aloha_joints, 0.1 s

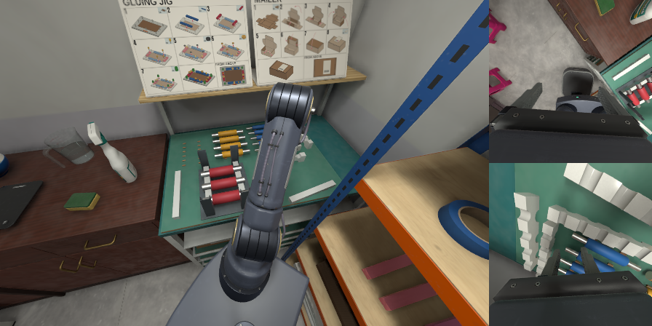R joints 65 19 -14 79 0 45 119, 184 -746 87, 6 -30 -95, 28 92 -27, 40. L joints -27 25 0 49 -19 114 20, 458 145 392, 0 0 -100, 0 -100 0, 110. Torso joints 478. Base. Head -58 49. Camera 13 -68 639, 35 -56 -75, -85 -53 0
[-0.473, 0.443, -0.006, 0.850, -0.338, 1.990, 0.350, 1.00, 1.139, 0.340, -0.236, 1.373, -0.003, 0.780, 2.075, 0.36, 0.478, 0.000, 0.000, 0.000, -1.011, 0.854]

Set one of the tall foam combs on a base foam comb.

[-0.473, 0.443, -0.006, 0.850, -0.338, 1.990, 0.350, 1.00, 1.258, 0.459, -0.216, 1.166, 0.163, 0.853, 2.047, 0.36, 0.478, 0.000, 0.000, 0.000, -1.008, 0.852]
